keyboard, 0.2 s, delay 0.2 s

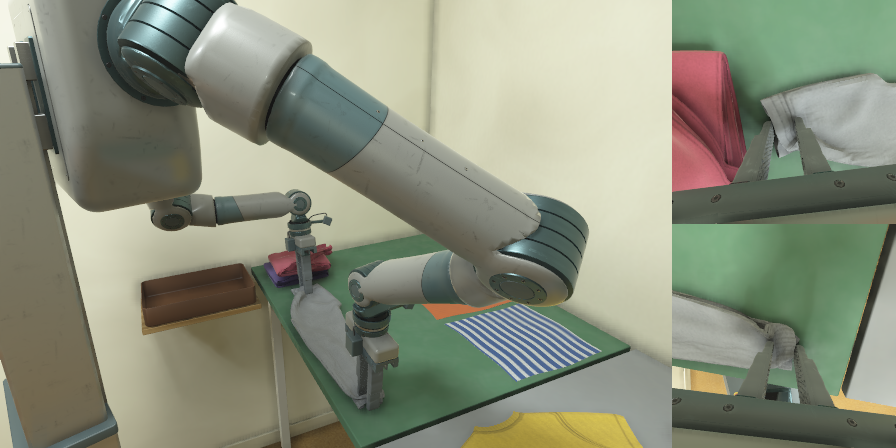R 44 617 734, -3 100 9, 39 9 -92, 30. L -109 618 1208, 5 99 -12, 39 -13 -91, 31. Base. Camera 1414, -1 33 94, 100 3 0

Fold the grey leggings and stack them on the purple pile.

R> a1 w2 i1 x6 L> d1 s2 x8
